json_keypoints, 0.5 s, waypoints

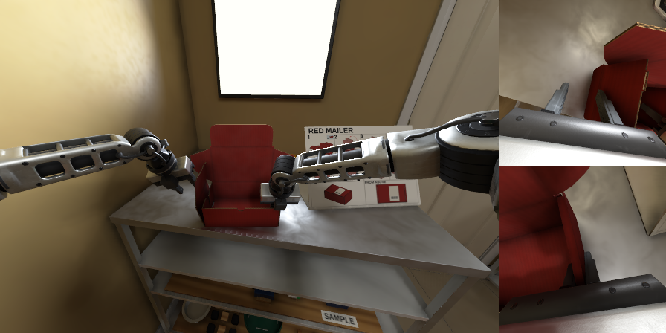R 581 -101 886, 44 -1 -90, -4 -100 -1, 9. L 595 184 961, 46 -22 -86, -2 -97 24, 52. Base. Camera 131 -3 1256, 90 -2 -43, -3 -100 0
{"right": {"points": [527.4, -99.5, 993.9, 581.2, -86.5, 886.5, 580.0, -115.7, 886.3]}, "left": {"points": [540.5, 210.5, 1064.7, 594.6, 148.6, 970.1, 595.7, 218.4, 952.5]}, "base": [0.0, 0.0, 0.000]}

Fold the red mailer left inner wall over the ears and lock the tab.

{"right": {"points": [527.7, -98.7, 987.2, 583.0, -91.0, 880.5, 582.0, -111.3, 880.4]}, "left": {"points": [539.5, 165.0, 1072.4, 593.9, 117.6, 969.9, 594.9, 189.5, 962.7]}, "base": [0.0, 0.1, 0.001]}
